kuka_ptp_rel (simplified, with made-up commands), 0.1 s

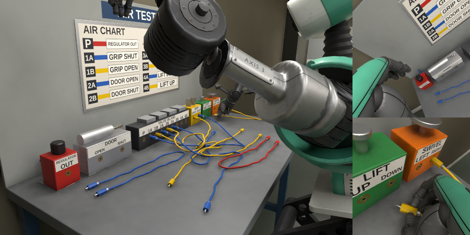R joints 85 70 -86 68 -122 45 -96, 635 -572 14, 35 19 -92, 47 -88 0, 2, tips 18 34 106, 18 58 108, 7 44 70, -10 40 62, -21 39 56. L joints 133 46 -61 85 84 -115 37, 470 239 487, 0 0 -100, -100 0 0, 96, tips 15 12 123, 21 -106 124, 4 -106 125, -13 -107 122, -28 -104 102. Torso joints 197. Base. Camera 37 737 404, 54 -80 -27, -83 -56 0

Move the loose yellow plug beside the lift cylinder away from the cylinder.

R: PTP_REL {A1 0.52, A2 0.30, A3 0.36, A4 0.42, A5 0.22, A6 0.81, A7 -0.48}
R: GRIP(0.0)
R: SET_middle({middle_x 0.0, middle_y 0.1, middle_z -1.9})
R: SET_ring({ring_x 0.1, ring_y -0.1, ring_z -1.8})
R: SET_little({little_x -0.6, little_y 0.1, little_z -1.5})
